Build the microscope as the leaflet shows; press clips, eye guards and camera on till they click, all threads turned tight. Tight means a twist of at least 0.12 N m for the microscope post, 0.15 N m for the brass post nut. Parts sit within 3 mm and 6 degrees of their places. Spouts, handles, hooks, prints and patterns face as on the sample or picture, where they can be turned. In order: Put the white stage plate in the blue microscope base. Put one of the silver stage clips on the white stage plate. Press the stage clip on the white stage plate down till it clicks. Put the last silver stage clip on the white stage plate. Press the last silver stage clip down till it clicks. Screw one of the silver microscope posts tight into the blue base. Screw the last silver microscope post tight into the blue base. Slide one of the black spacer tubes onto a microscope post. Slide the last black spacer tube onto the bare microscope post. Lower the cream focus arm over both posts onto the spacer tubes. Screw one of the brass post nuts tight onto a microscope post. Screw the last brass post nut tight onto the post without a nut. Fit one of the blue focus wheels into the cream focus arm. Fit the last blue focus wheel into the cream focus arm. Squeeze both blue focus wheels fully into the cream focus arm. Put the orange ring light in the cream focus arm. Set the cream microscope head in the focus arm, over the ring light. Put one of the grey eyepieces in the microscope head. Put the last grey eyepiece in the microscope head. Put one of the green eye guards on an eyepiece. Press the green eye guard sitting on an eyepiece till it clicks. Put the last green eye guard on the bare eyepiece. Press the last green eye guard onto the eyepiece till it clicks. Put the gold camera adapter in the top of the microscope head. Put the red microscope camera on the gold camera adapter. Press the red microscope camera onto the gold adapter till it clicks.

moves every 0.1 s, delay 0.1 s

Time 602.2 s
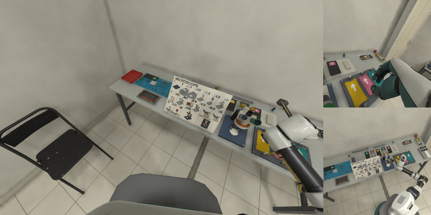C549 R650622321524592531597474503010t515534624i524559625m506560626r490540566l478539559e612600225

B537494540
B541494544
B545494548
B547493551
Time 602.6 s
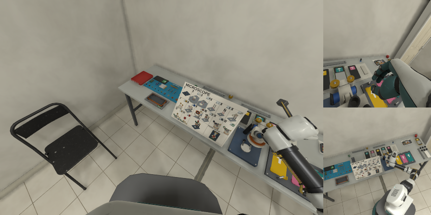C549 R649622320524592531597474503010t515534624i524559625m506560626r490540566l478539559e612600226

B550493555
B552493557
B554493559
B555492559
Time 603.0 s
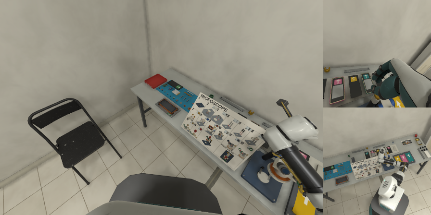C549 R649623320524592531597474503010t515534624i524559625m506560626r490540566l478539559e612600225

B556492560
B556492561
B556492561
B556492561
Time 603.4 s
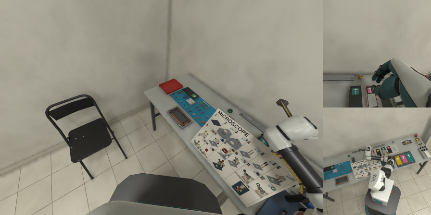C549 R649623320524592531597474503010t515534624i524559625m506560626r490540566l478539559e611600219

B555493559
B553493557
B551493555
B548493553
